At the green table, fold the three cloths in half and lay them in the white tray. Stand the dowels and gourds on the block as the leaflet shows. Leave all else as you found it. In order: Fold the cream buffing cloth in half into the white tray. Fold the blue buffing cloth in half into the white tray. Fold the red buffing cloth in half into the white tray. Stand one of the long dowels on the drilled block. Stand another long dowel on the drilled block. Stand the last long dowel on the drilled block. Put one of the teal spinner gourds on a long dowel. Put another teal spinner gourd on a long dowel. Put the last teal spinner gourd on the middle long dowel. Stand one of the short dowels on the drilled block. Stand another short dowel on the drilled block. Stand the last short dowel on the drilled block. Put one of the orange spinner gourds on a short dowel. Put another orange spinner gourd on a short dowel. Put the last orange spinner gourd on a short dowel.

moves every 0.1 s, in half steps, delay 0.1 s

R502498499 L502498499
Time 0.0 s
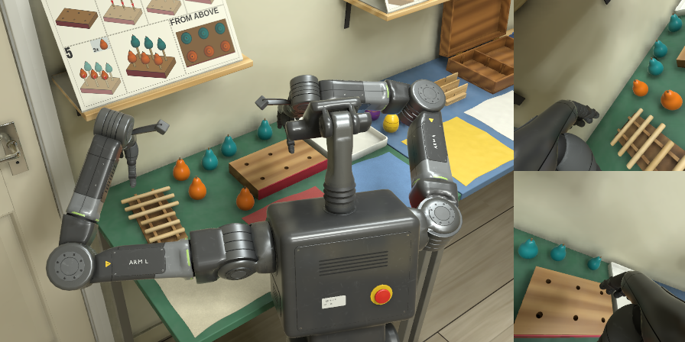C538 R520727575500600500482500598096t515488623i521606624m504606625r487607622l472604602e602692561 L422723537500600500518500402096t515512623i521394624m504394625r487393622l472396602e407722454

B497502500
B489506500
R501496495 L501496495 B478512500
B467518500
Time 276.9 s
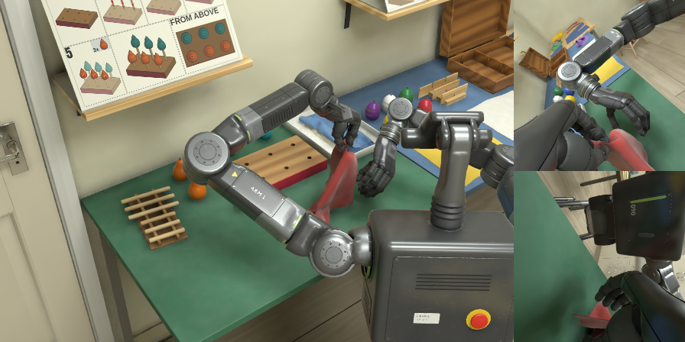C538 R572754556433573488518500402051t515514624i521580625m504580625r488580621l473582609e658728542 L555718553500600499417499444000t515460623i522447626m504449624r487453622l473451609e472686497

hold
hold
hold
hold
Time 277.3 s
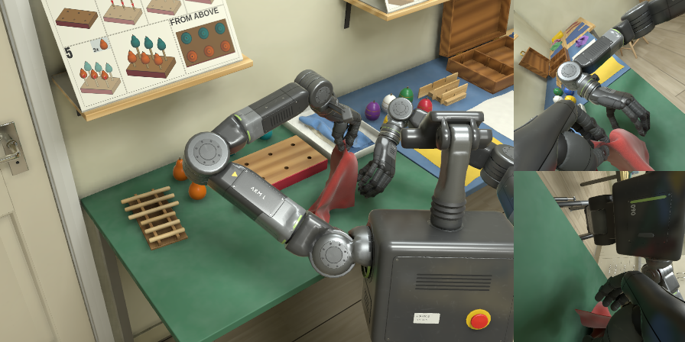C538 R572754556433573488518500402051t515514624i521580625m504580625r488580621l473582609e657728542 L555718553500600499417499444000t515460623i522447626m504449624r487453622l473451609e473686497

R502500496499500503500
R501504495500500507500
R500508493499500510500
R498508492498498513500
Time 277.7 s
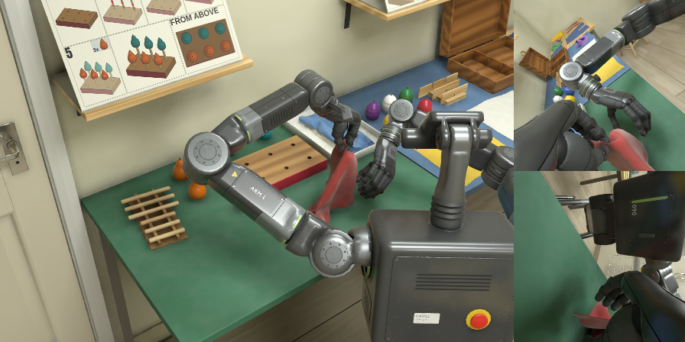C538 R572755555431571488518500402051t515514624i521580625m504580625r488580621l473582609e658729542 L555718553500600499417499444000t515460623i522447626m504449624r487453622l473451609e473686497

R494508490497498515500
R490510487497500515500
R485512486497500515500
R481510483498500513500
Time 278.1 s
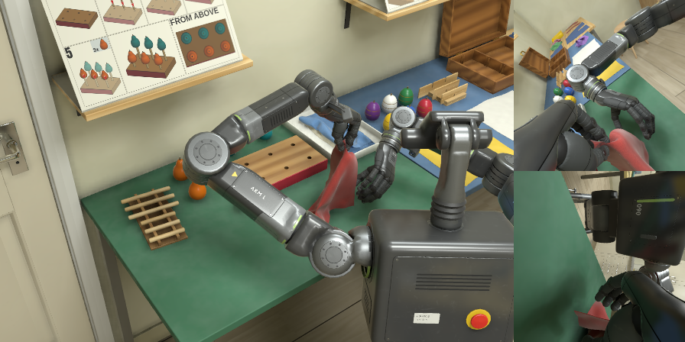C538 R570757553424564486518500402051t515514624i521580625m504580625r488580621l473582609e660734541 L555718553500600499417499444000t515460623i522447626m504449624r487453622l473451609e473686497

R476508482e488510500
R471506482e483502503 Le498508504
R473504485e480500502
R482504489
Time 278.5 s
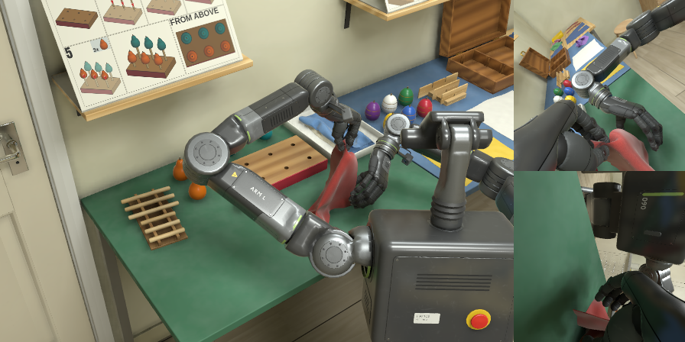C538 R564759550422560485518500402051t515514624i521580625m504580625r488580621l473582609e658737541 L555718553500600500417499444000t515460623i522447626m504449624r487453622l473451609e472686497

hold
hold
R502498499
hold
hold
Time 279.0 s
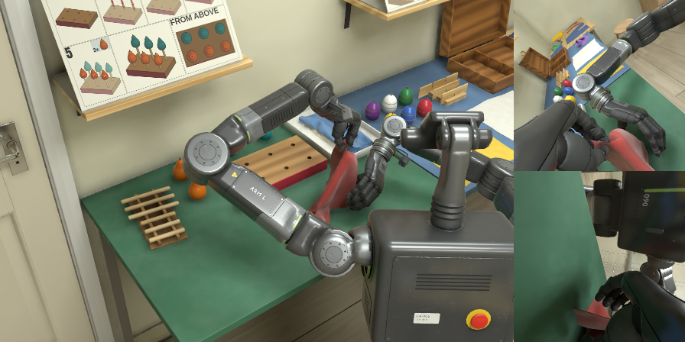C538 R562760549422560485518500402051t515514624i521580625m504580625r488580621l473582609e657738541 L555718553500600499417499444000t515460623i522447626m504449624r487453622l473451609e472687497

hold
R502492499500500504500 L501494497
R503486498499500510500 L501488497
R503480498496502514500 L502484499502498499500
R503476498496502516500 L503480498
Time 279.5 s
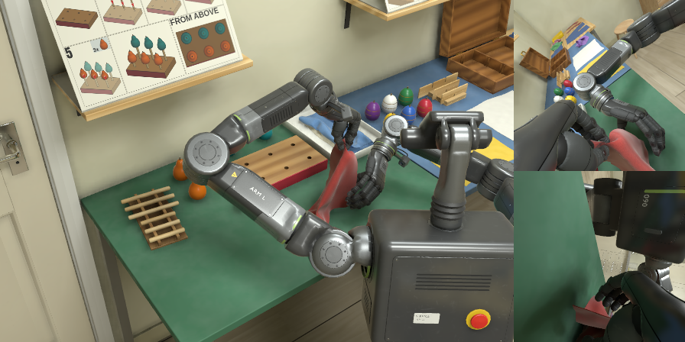C538 R562758549419557485518500402051t515514624i521580625m504580625r488580621l473582609e657738540 L555717553500600499417499444000t515460623i522447626m504449624r487453622l473451609e472686497

R502476499498502520500 L502478496
R503480498498500520500 L502478496
R503482498497500518500 L502480499
R503482498497502518500 L502480499
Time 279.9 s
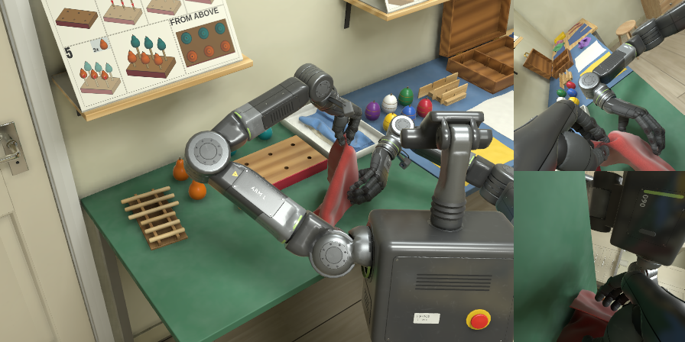C538 R562753549412545484517500402051t515514624i521580625m504580625r488580621l473582609e660742539 L555714553500600500418500443000t515460623i522447626m504449624r487453622l473451609e473685496

R503482498497502518500e510512497 L501480497
R503484498498500520500 L502480496
R503486498498500520500 L502478499
R502488499497500518500 L502480499
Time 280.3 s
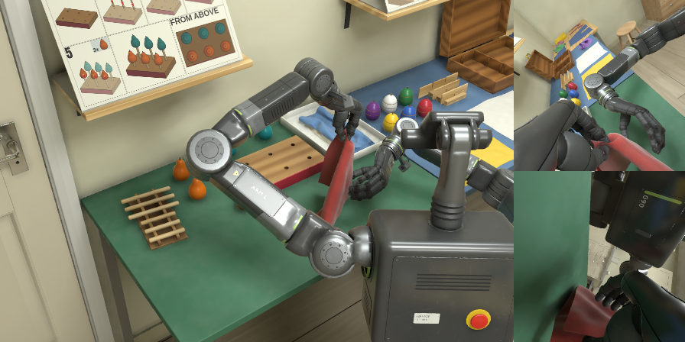C538 R562750550407533484517500401051t515514624i521580625m504580625r488580621l473582609e662745538 L555710553500600500418500443000t515460623i522447626m504449624r487453622l473451609e474684496

R502492499497500515500 L502484496
R501494497499500510500 L502488496
R501496497e497514495
L502496499
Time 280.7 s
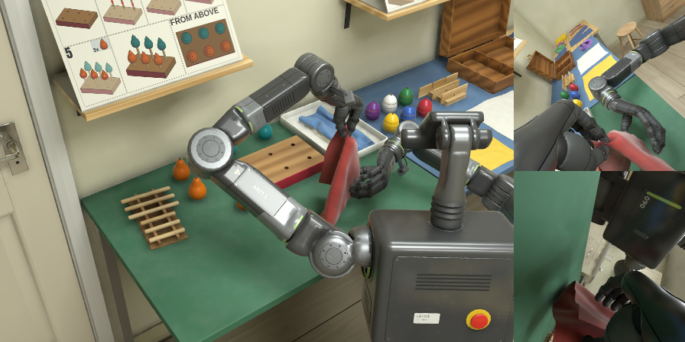C538 R562748549404524484517500401051t515514624i521580625m504580625r488580621l473582609e662749537 L555707553500600500418500443000t515460623i522447626m504449624r487453622l473451609e475683496

hold
hold
hold
hold
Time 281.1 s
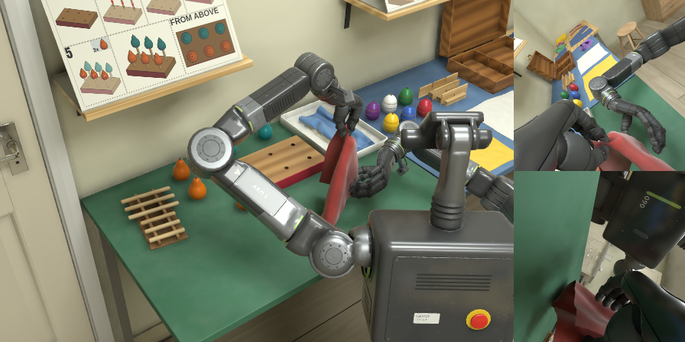C538 R562748550404524484517500401051t515514624i521580625m504580625r488580621l473582609e662750537 L555707553500600500418500443000t515460623i522447626m504449624r487453622l473451609e475682496

hold
hold
hold
hold
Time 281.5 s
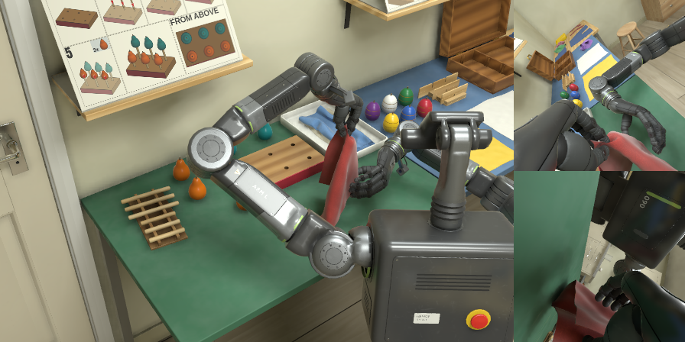C538 R562748550404524484517500401051t515514624i521580625m504580625r488580621l473582609e662750537 L555707553500600500418500443000t515460623i522447626m504449624r487453622l473451609e475682496

hold
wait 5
R503498498m500499500l500501500
Rt500505500i500495500m500495500r500495500l500496500
R506496499501500502500l500496500
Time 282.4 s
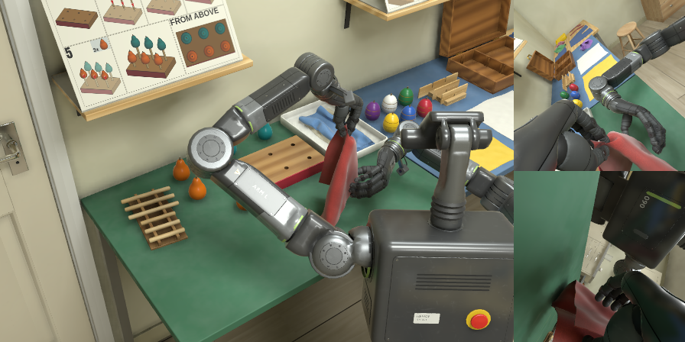C538 R562748550404524484517500401051t515514624i521580625m504580625r488580621l473582609e662750537 L555707553500600500418500443000t515460623i522447626m504449624r487453622l473451609e475682497

R508496498i500495500m500495500
R508496498t500504500i500496500m500495500r500496500l500496500
R508496498t500504500i500496500m500495500r500496500
R506496499t500504500i500496500m500495500r500496500l500496500
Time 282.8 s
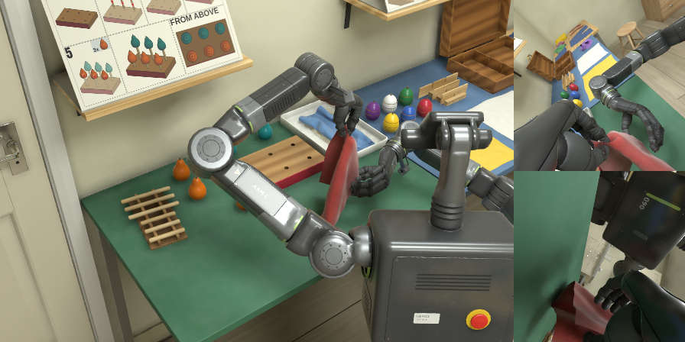C538 R563748550404524484517500401040t515519624i521574625m504573625r488574621l473578609e663750537 L555707553500600500418500443000t515460623i522447626m504449624r487453622l473451609e475682497

Rt500504500i500496500m500495500r500496500l500496500
Rt500504500i500496500m500495500r500496500l499496500
Rt500504500i500496500m500495500r500496500l499496500
Rt500504500i500496500m500495500r500496500l500496500
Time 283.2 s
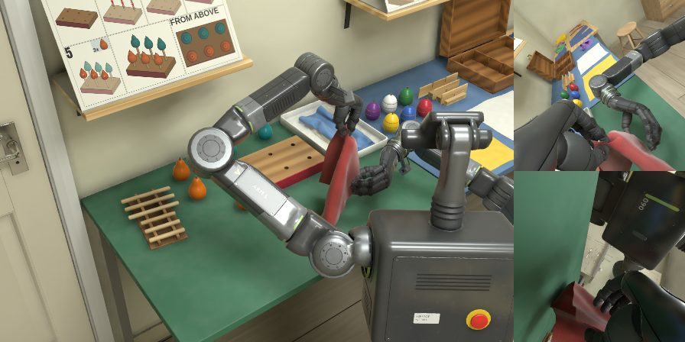C538 R564748550404524484517500401029t515524624i521569625m504567625r488569621l473573609e663750537 L555707553500600500418500443000t515460623i522447626m504449624r487453622l473451609e475682496

Rt500504500i500496500m500495500r500496500l500495500
Rt500505500i500496500m500495500r500496500l500495500
Rt500505500i500496500m500494500r500496500l500494500
Rt500505500i500496500m500494500r500496500l500494500
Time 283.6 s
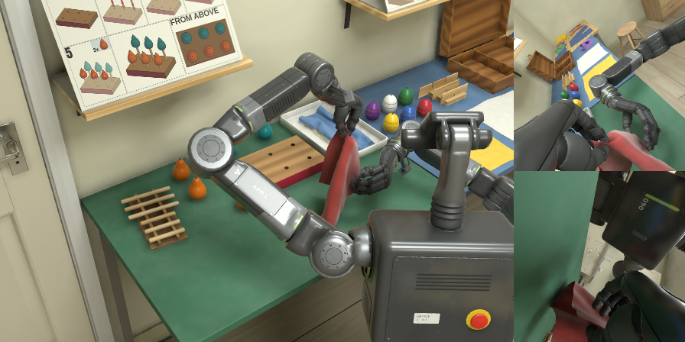C538 R564748550404524484517500401019t515528624i521564625m504561626r488564621l472567609e663750537 L555707553500600500418500443000t515460623i522447626m504449624r487453622l473451609e475682497

Rt500505500i500496500m500494500r500496500l500494500
Rt500505500i500496500m500494500r500496500l500494500
Rt500505500i500496500m500495500r500496500l500494500
R503498498t500505500i500496500m500494500r500496500l500494500
